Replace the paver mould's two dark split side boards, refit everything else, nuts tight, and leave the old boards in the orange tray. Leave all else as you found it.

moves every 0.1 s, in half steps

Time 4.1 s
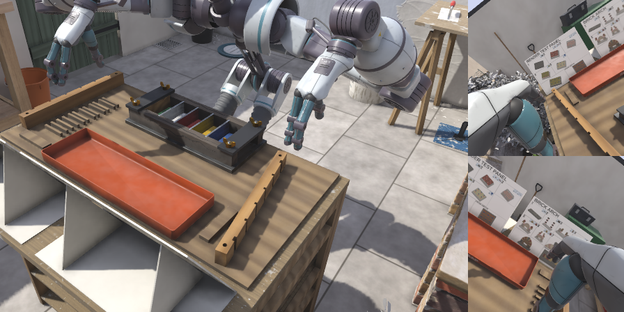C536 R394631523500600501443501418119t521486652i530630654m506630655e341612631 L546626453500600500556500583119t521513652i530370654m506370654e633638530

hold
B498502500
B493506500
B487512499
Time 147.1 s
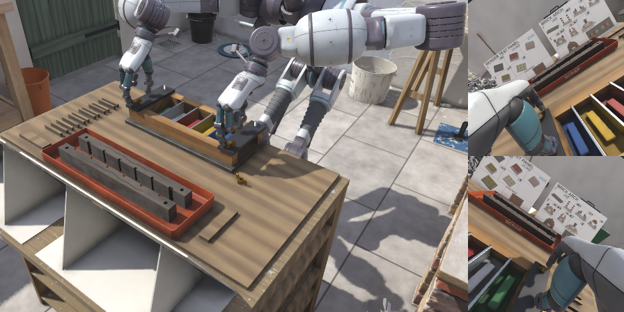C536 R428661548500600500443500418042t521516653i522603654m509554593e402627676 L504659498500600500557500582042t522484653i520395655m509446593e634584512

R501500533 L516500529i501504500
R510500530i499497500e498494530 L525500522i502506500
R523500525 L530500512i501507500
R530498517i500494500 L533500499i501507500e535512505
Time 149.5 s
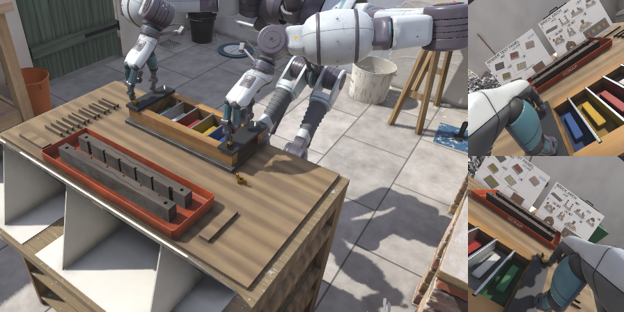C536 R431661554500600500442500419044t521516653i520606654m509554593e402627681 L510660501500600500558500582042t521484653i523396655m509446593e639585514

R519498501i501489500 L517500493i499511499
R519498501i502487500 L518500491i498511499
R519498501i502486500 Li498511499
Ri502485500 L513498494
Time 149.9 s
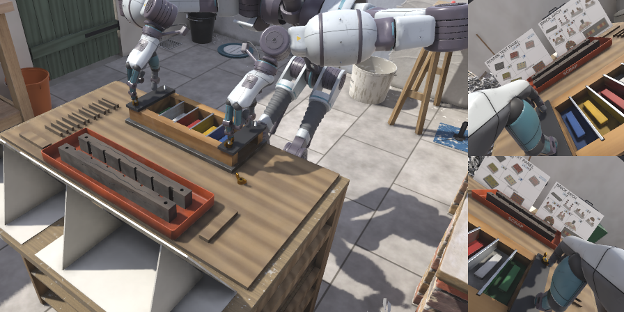C536 R432661554500600500441500419044t521516653i520606654m509554593e402627680 L511660501500600500558500581040t521484653i524401654m509446593e641586514

Ri503484500 Li497510499
Ri503483499 L512500497i497509500
Ri503482499 Li496508500
Ri503481499
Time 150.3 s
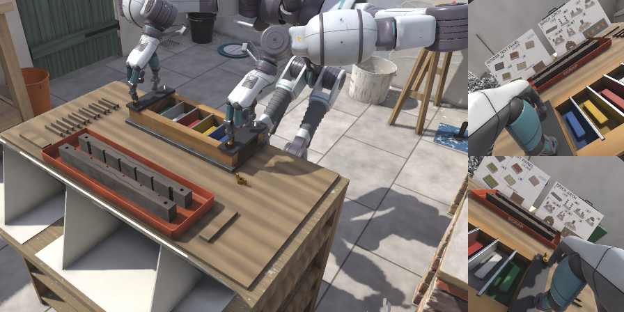C536 R432661554500600500441500419043t521516653i520604654m509554593e402627680 L511660501500600500559500581039t521484653i523402655m509446593e642586514

R513498501i503481499 L512500497i496508499
R507496502i503480499 L506498500i496507499
R501494502i503480499 L501492504i496507499
R505482503i503482498e499488504 L506474498i496505499
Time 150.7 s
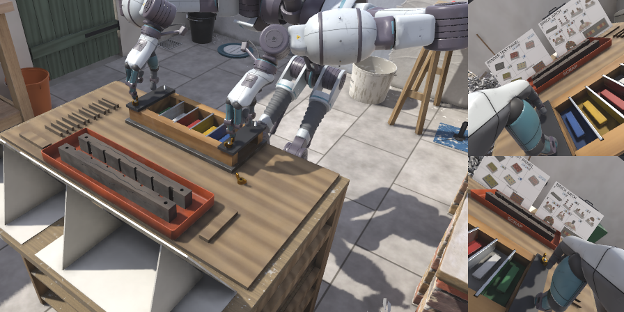C536 R431661554500600500441500419039t521516653i521597655m509554593e402627680 L511659501500600500558500582036t521484653i522407655m509446593e641585514

R509470504t500501500i502489499e500482500 L513456486t500499500i499506499
R501460512498498501500t500504500i500498500e499484513 L516462454498498501500t500495500i500505500e522498506
R482466524497498503500t500508500i498509501e499488534 L514480422497500503500t500492500i501507500e523514502
R458488534495498504500t501510500i499508501e500496560 L511502404495500504500t500489500i500504500e518522499
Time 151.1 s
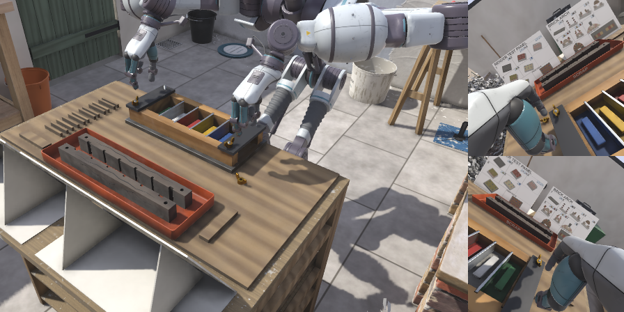C536 R430653558498600498442498418032t521521653i522593655m509554593e402624683 L514652489499600499557502582028t521478653i522414655m509446593e644585515

R443506541493500504500t501511500e503504578 L508508400493498504500t500489500i501505500e512520499
R443526543493500504500t500511500e505512578 L508516407493498504500t500490500i501504500e505522495
R454540536495500504500t500501500i500496500e506514567 L507526413493500504500t500496500i500501500
R470556521496500501500t500503499i501490499m500500498 L507548434i500504499m500500499
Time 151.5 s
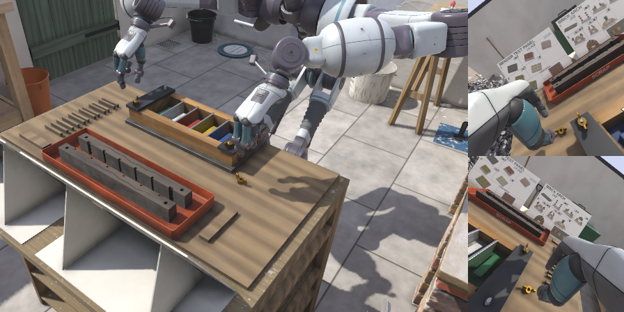C536 R418660566496600494442493419023t521530653i522594655m509554593e403626699 L515656470496600494557507582016t522468653i523417655m509446593e646589514

R488562508498500501500t499500500i500497500m500500501 L505568459i499500500m500500501
R496558501t500503500i500497500m500500501 L502570483t500497500i500502500
R498546501i500497500 L501558496m499500500
R501524502t500503500i500495500 L501534502t500491498i501507498m500500497
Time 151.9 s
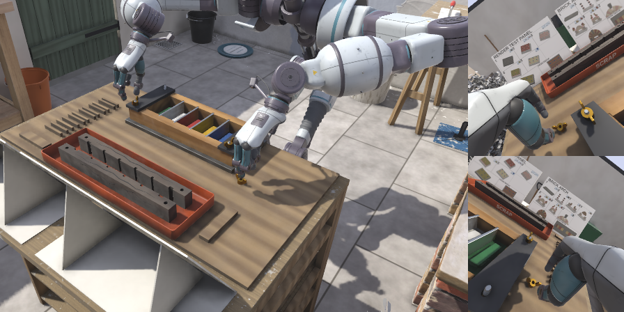C536 R417671566496600494442492419018t521532653i522588655m509554593e404630702 L515670466496600494557507582013t522466653i523419654m508446593e645594513

R501508502t500503500i501495500 Lt500499500i500500501m500499500
Ri501496500 Lt500498500i500502500m500499500
Rt500499500i500499500 Lt500503501i500496501m500500502
Rt500504499i500494499m500500498 Li500499500
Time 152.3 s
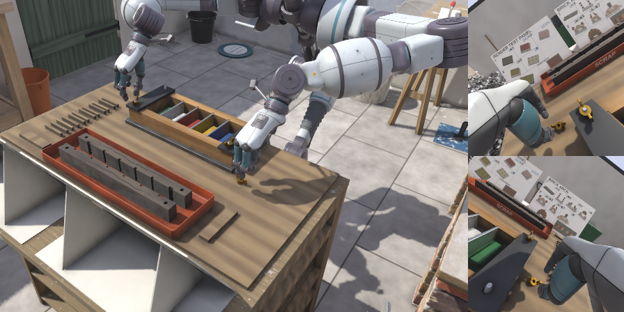C536 R417671566496600494442492419014t521534653i523584655m509554593e404630703 L515670467496600494557507582011t521464653i523420655m509446593e644595512

Rt500499500i500499500m499500500
hold
Rt500504499i500496499m500500499
Rt500499500i499500500m500500501
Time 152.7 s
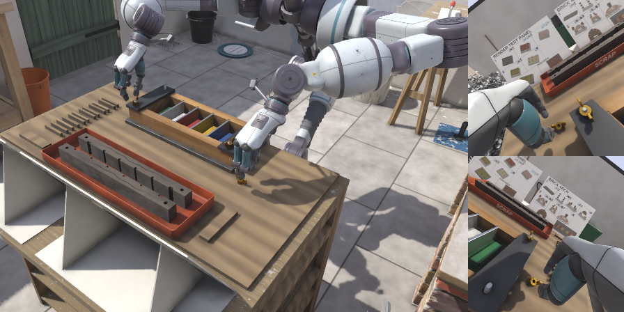C536 R417671566496600494442492419010t521536652i523580654m508554592e404630703 L515670467496600494557507582012t521465653i523419655m509446593e644595512

Rt500501500i500499500m501500500
R500502500t501505499i501495499m500500498 L499502498
R498514499t501512497i502489497m500499496 L499514498500506500500
R497526497500502500500t500498500i500501500m500500501 L497526497500512500500
R497532497t499494502i499506502 L499532496
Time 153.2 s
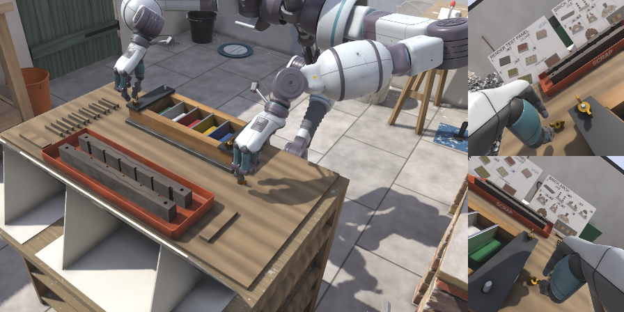C536 R417674566496600494442492419000t522543651i524574653m509553590e404632703 L515673466496600494560507579012t521465653i523419655m509446593e645596512

R499532498 L499530498
R500520500e501500502 L500520500
R501506502 L501508502e506514498
Le504510499
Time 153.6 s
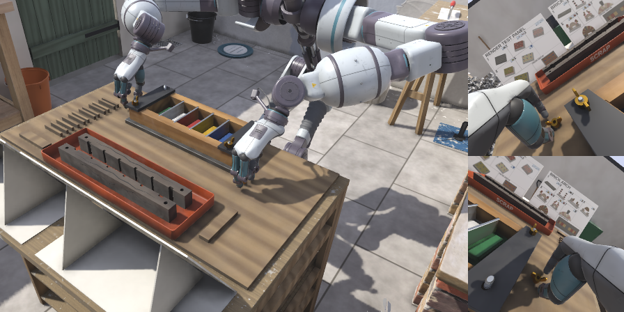C536 R417678566495600494441492419013t521535654i523581655m509554593e404632703 L515677466496600494561507579012t521465653i523419655m509446593e644598512

Rt500504500i500498500 Lt500499500i500501500
Rt500507500i500494500 Lt500495500i500504500
hold
Rt500506500i501494500 Lt500496500i501505500
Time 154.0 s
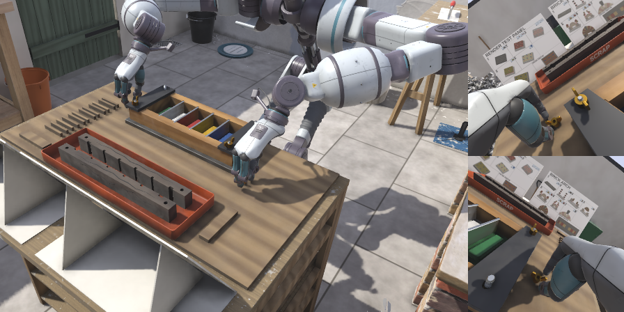C536 R417678566495600494442492419005t521540654i523577655m509554593e404632703 L515677466496600494561507579007t522462653i523422655m509446593e645598512

Rt500505500i501494500 Lt500496500i501505500
Rt500505500i501494500 Lt500496500
Rt500505500i501494500 Lt500496500i500505500
Rt500505500i501494500 Lt500496500i500504500
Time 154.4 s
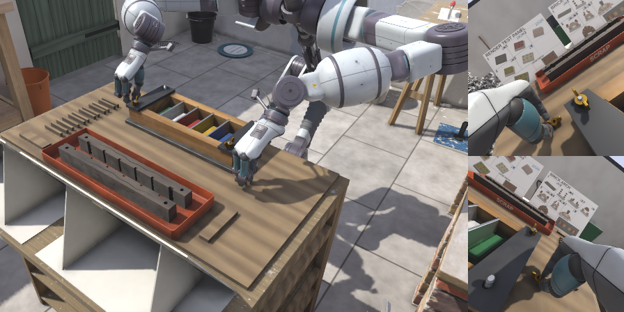C536 R417678566495600494442492419000t521546654i525570655m509554593e404632703 L515677466496600494561507579000t522457653i524427655m509446593e645598512

Rt500506500i500494500 Lt499496500i500505500
Rt500505498i500495498m500500499 Lt500496500i501505500
Rt501510496i501490496m500500496 Lt500496500i501505500
Rt502515494i502486494 Lt500499500i500503500
